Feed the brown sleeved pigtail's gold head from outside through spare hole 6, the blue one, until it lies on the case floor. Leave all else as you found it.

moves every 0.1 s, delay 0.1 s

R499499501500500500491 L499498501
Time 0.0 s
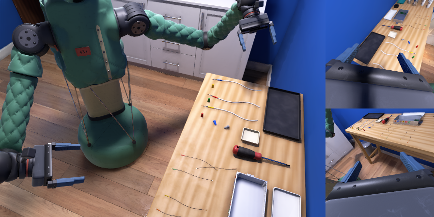C547 R443661338586541531535499406110e329728379 L605638459515550415404527498110e571705585

R508499502500502501500
R522500504499506503478
R535500506498509505500
R544500508498511506489e526495489
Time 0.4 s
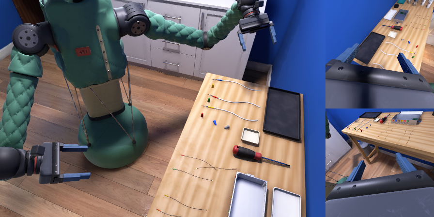C547 R452662339586545524527499404088e332726377 L605638459515550415404526498110e571704585

R548501509499512506500e531495489
R548501510499512506488e533494489
R548501511499512506500e536492489
R548501510499512506489e538492490 L498498501
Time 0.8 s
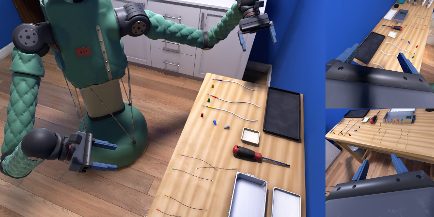C547 R474663344584554508510499401065e346723372 L605638459515550415404526498110e572704585

R548502510500512506500e541491491
R547503510500511506488e543492493
R547504510500511506500
R548504511501512506487
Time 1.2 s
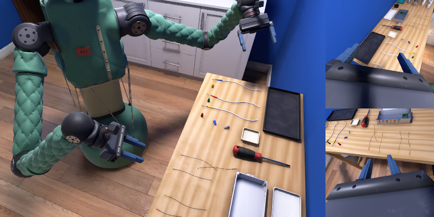C547 R492665348579561496496499400042e359721370 L605638459515550415404526498110e572704585

R547505511501512506500
R546506510501512506487e549489500
R546507510501513506500e551489503
R547509510502513507496e551488504
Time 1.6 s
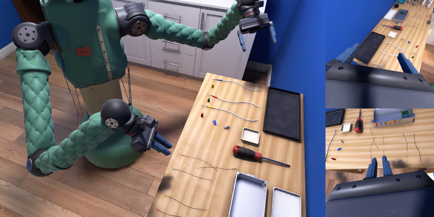C547 R516669353570569482475500403016e384714369 L605638459515550415404526498110e572704585

R544511509503514507500e549487505
R544515508503515508500e547484505
R539517506504516508500e536474497
R532519505504516507500e524467490
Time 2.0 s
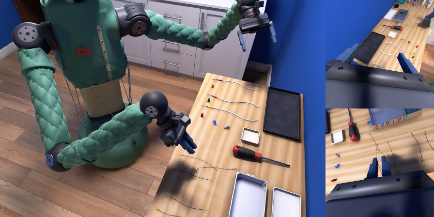C547 R535676357556578471454500411012e402706370 L605638459515550415404526498110e572704585

R523520502503513505500e518474493
R515520499502507503500
R508515499502503501500
R502506500
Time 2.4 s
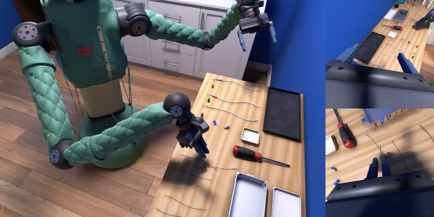C547 R544684357547582467443500418012e407700369 L605638459515550415404526498110e572704585

R499499500500500500500
hold
R499498501
hold
hold
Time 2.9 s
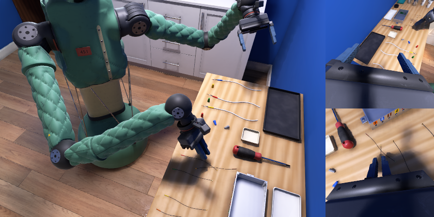C547 R544684357547582467443500418012e407700369 L605638459515550415404526498110e572704585

R498497501
hold
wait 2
R502503498
R504509496
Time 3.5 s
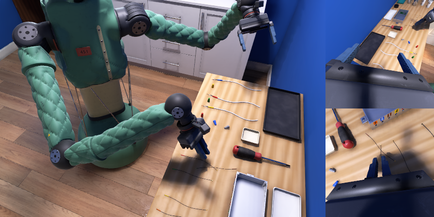C547 R544684357547582467443500418012e408700369 L605638459515550415404526498110e572704585

R504511496
R502510498
R500508499
R499507499
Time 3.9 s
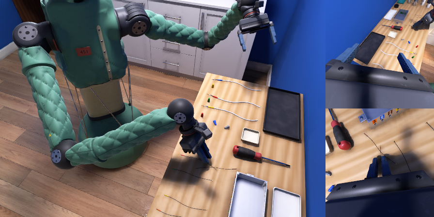C547 R546689356547582468443500418012e407702370 L605638459515550415404526498110e572704585

R499505500
R499503500
hold
hold
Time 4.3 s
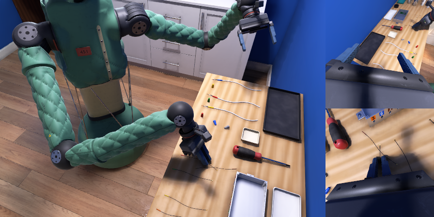C547 R546692356547582467443500418012e407703370 L605638459515550415404527498110e572704585

hold
R499501501500500500495
hold
R499500501
R499500500
R499500500500500500495
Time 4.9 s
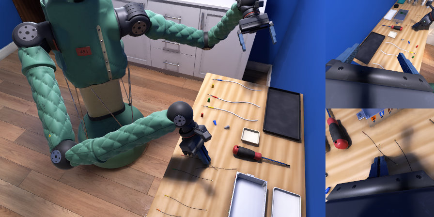C547 R546692356548582467443500418004e407703370 L605638459515550415404526498110e572704585

hold
hold
hold
hold
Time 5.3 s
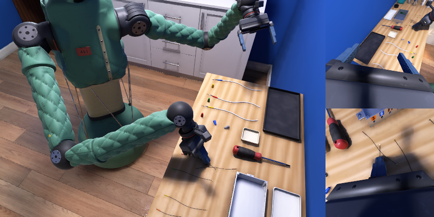C547 R546692356548582467443500418000e406703370 L605638459515550415404526498110e572704585

R499499500
R499496501
R499493501500499500500
R500490503500497500500
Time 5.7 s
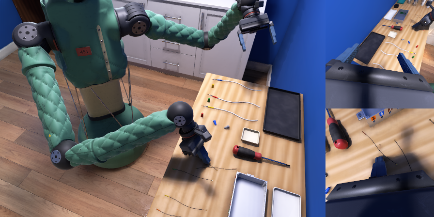C547 R546691356548582467443500418000e407703370 L605638459515550415404526498110e572704585

R500490506500493500500
R501493510500489500500
R501499511500487500500
R501504510500488500500e500505503
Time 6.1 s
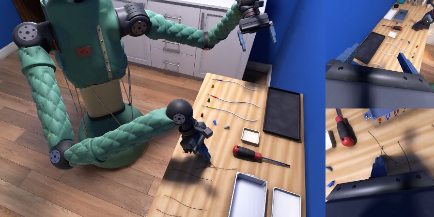C547 R546688359551582473454500411000e406701369 L605638459515550415404527498110e572704585

R500506506500492500500
R500505503500496500514
hold
hold
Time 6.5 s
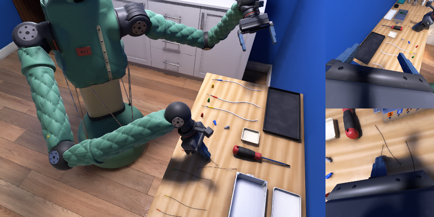C547 R547691361553582479463500407000e405703370 L605638459515550415404526498110e572704585

R499498501
hold
hold
hold
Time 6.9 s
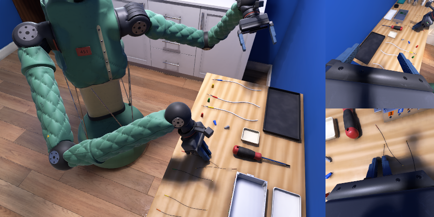C547 R547691361553582479463500407014e405703370 L605638459515550415404526498110e572704585

hold
hold
hold
hold
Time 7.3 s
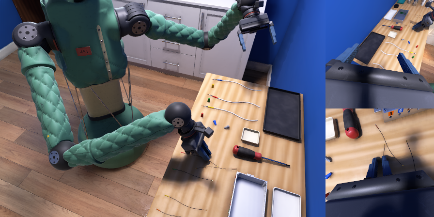C547 R547691361553582479463500407014e405703370 L605638459515550415404526498110e572704585

hold
hold
hold
hold
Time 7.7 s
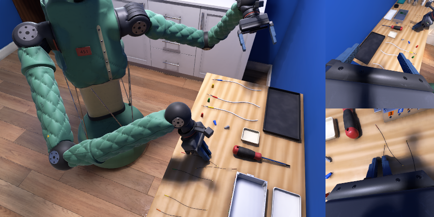C547 R547691361553582479463500407014e405703370 L605638459515550415404526498110e572704585

hold
hold
hold
hold
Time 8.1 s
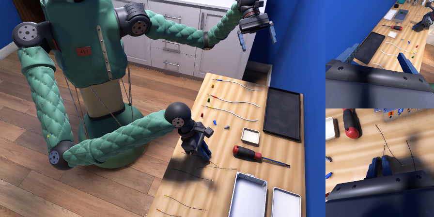C547 R547691361553582479463500407014e405703370 L605638459515550415404526498110e572704585

hold
hold
R498499499
R498499498
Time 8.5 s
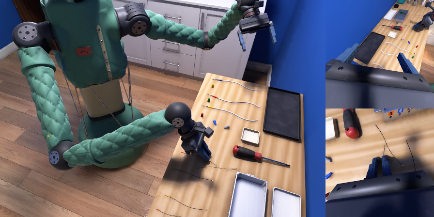C547 R547691361553582479463500407014e405703370 L605638459515550415404526498110e572704585

R498499498
hold
hold
hold
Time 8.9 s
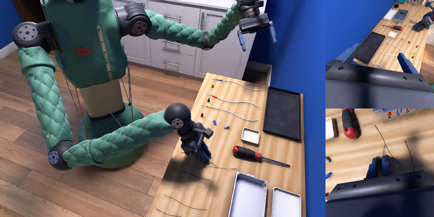C547 R547691360553582479463500407014e404703369 L605638459515550415404526498110e572704585

hold
hold
hold
hold
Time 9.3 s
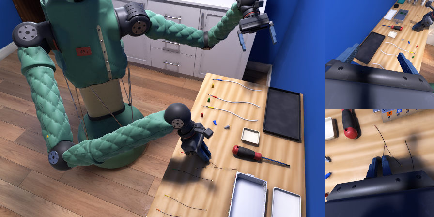C547 R547691360553582479463500407014e404703369 L605638459515550415404526498110e572704585

hold
R499497500
R499495500
R499493501
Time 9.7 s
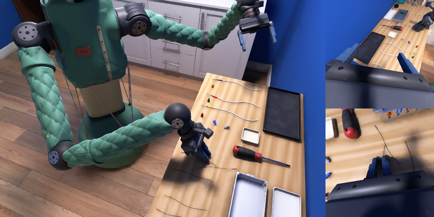C547 R547691360553582479463500407014e405703369 L605638459515550415404526498110e572704585

R499491501
R499493501
hold
hold
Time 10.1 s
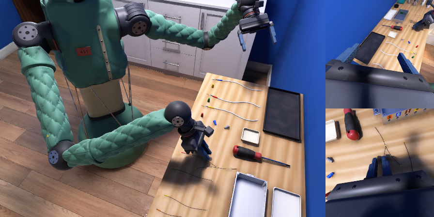C547 R547689360553582479463500407014e405702369 L605638459515550415404526498110e572704585

R498501498
R497503496
R497504497
R498504499
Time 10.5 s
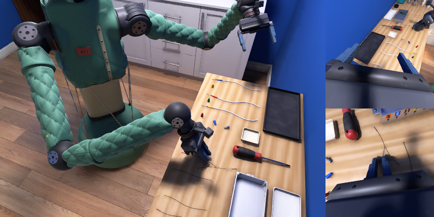C547 R546690359553582479463500407014e404702369 L605638459515550415404526498110e572704585

R499502500
R499500501
R500500503
R501500505
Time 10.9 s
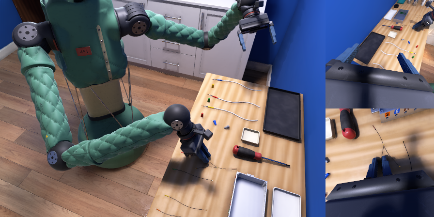C547 R546692359553582479463500407014e404703369 L605638459515550415404527498110e572704585

R502500508
R502500509
R502500509
R502500508
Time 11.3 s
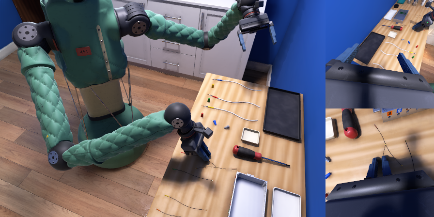C547 R547692361553582478463499407013e405703370 L605638459515550415404526498110e572704585

R502500507
R502500506
hold
hold
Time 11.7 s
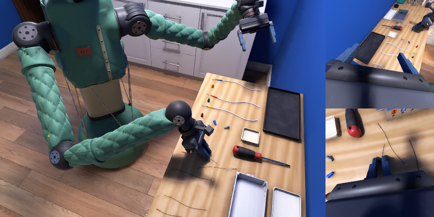C547 R547692363553582478463499407013e406703370 L605638459515550415404527498110e572704585

hold
hold
hold
hold
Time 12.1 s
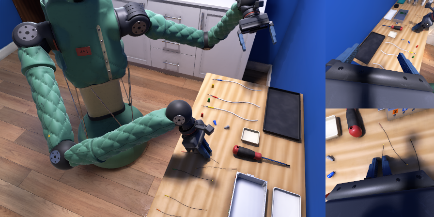C547 R548692364553582479463499407014e406703370 L605638459515550415404526498110e572704585

hold
hold
hold
hold
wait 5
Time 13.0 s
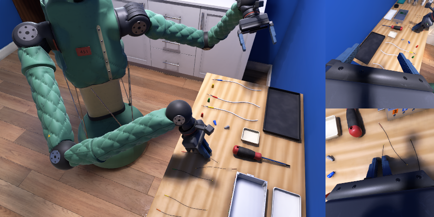C547 R548692364553582479463499407014e406703370 L605638459515550415404526498110e572704585

hold
R499498500
R499495500
R500488499500503500500
R500482497500507500500
R499484497501512500500
R498490496501517501500
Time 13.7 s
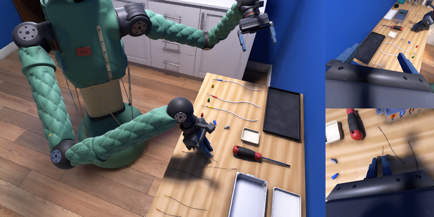C547 R548687363551582475457500410014e409700370 L605638459515550415404526498110e572704585

R499491496500519501500e513484498
R500491496500519501500e508470489
R499492495501519501500e506462485
R498493496501519501500e507461487
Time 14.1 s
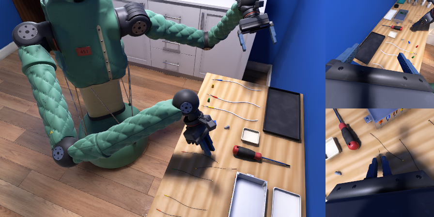C547 R548684361543583464436500423014e412693368 L605638459515550415404526498110e572704585

R499492496501520500500e509459489
R500493496501519500500e511460492
R499494496501519501500e513461495
R499494496501519501500e515460497
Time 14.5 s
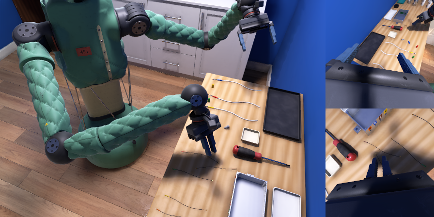C547 R548682359530584455416500445014e414676362 L605638459515550415404526498110e572704585

R499494496502518500500e516462499
R499494495502519500497e516463501
R500494496501519500500e519470505
R500495497501519500500e522475508
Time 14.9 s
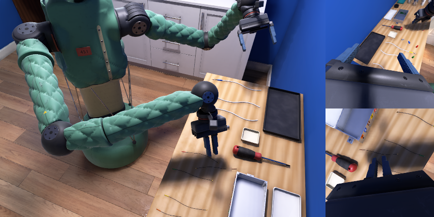C547 R549680356513585449403500475014e420655361 L605638459515550415404526498110e572704585

R500496497502519500500e522477509
R500496496502519500500e519475509
R500496497501519500500e520472510 Le500501500
R500495496501519500500e521469512 Le500501500
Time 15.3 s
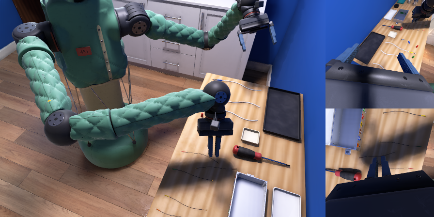C547 R549680355500586449400500500011e425647363 L605638459515550415404526498110e572704585

R500496497501519500500e520472513
R500497497501519500500e521471515
R500497497501518499500e523473516
R501498497502519499500e523479518
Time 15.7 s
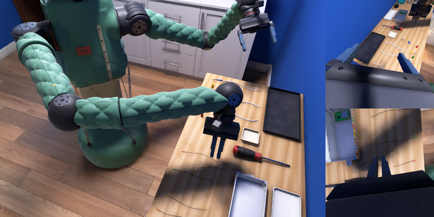C547 R550679353484587453405500532011e433630369 L605638459515550415404527498110e572704585

R501497497502519499500
R501498498501519499500e523499517
R500500498501519499500e522499517
R501499499501519499500e523495519
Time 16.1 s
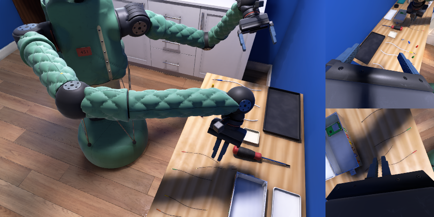C547 R551679352474588460417500555011e438626373 L605638459515550415404526498110e572704585

R500499499501519499500
R501499499500519499500
R500501498500519499500
R501501499501519499500
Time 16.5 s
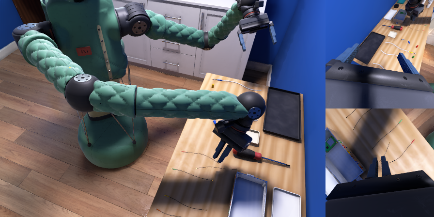C547 R552679351465589471436500577011e444625378 L605638459515550415404526498110e572704585

R500501499501519498500
R500501501500519498500
R500501500500519499500
R500502500500518499500
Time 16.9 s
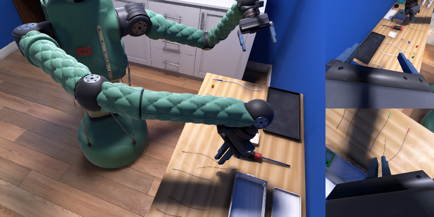C547 R553680350460590483461500592011e449628382 L605638459515550415404526498110e572704585

R501503501500519499500
R500502501500519499500
R499502502500519498500
R498503502500519498500
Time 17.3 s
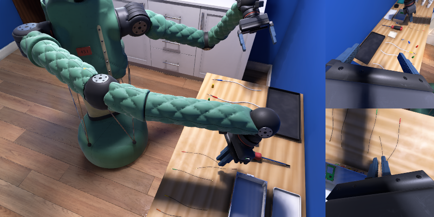C547 R554682350458590495489500599011e454632387 L605638459515550415404526498110e572704585

R498504501500517499500
R499505502500514499500
R499503503500508499500
R498500502500503500500
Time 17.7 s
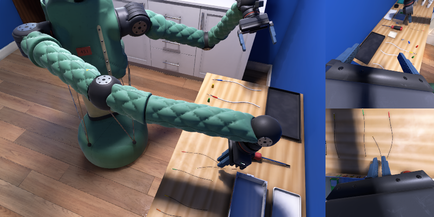C547 R555684350460591507516500599011e456635389 L605638459515550415404526498110e572704585

hold
hold
R496500503499499499500e509489510
R493503503e506476508
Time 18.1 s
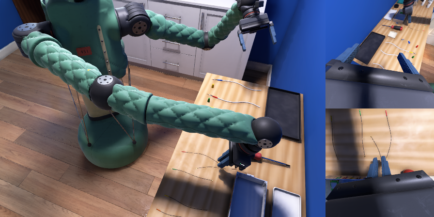C547 R555685351460591507517500599011e456632389 L605638459515550415404526498110e572704585

R492502501e507477510
R492502502e510484510
R492507502e507496508
R493510501500499500500e507505508
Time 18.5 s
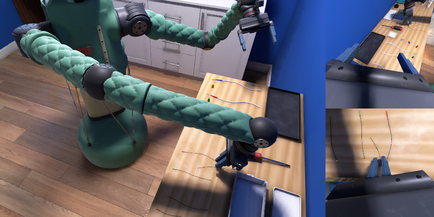C547 R553687351460591506516501599011e454621389 L605637459515550415404527498110e572704585

R495510501
R496507501500499499500
R497505501500499499500
R497503500
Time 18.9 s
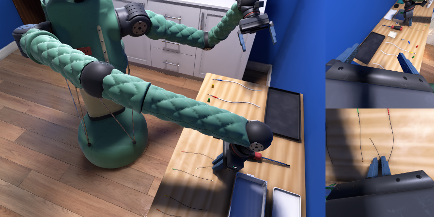C547 R551692351460592506515500599011e453619388 L605638459515550415404526498110e572704585

R498502501
hold
hold
R498501501500500500496
R498500501500500500489
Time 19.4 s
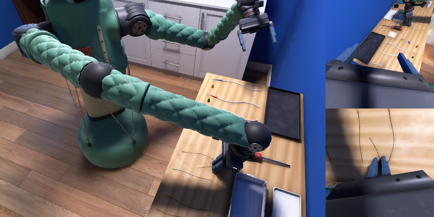C547 R551692351460592506514500599011e453620388 L605638459515550415404526498110e572704585

hold
hold
hold
hold
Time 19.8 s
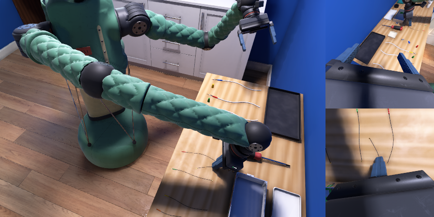C547 R551692352460592506514500599000e453620388 L605638459515550415404526498110e572704585

hold
R497499500
R497497500
R497494500
R498492500
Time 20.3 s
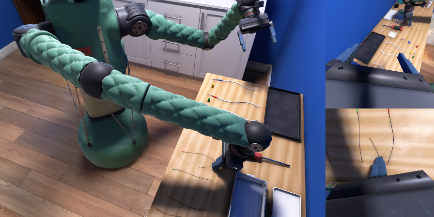C547 R551692351460592506514500599000e453619388 L605638459515550415404526498110e572704585

R498490501
R498488501
R497485500
R496483500
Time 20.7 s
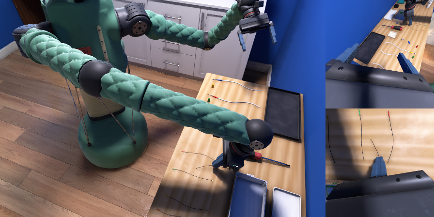C547 R551688351460592505514500599000e452617388 L605638459515550415404526498110e572704585

R495479500
R494477499500499500500
R494481499500494500500
R494488498500488500500
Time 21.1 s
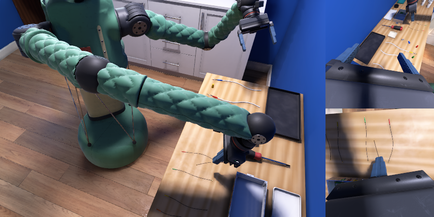C547 R550680350460592505514500599000e451613387 L605638459515550415404526498110e572704585

R495492497500484500500
R495493497500481500500
R495495498500481500500
R495495497500481500500
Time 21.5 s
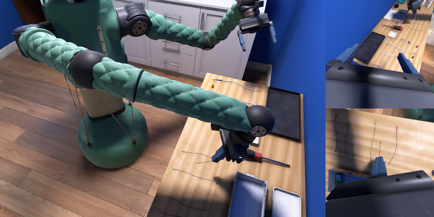C547 R548677349460592496491500600000e449608386 L605638459515550415404526498110e572704585

R496495497499481500500
R496496497499482500500
R496496497500482500500
R496496497500481500500
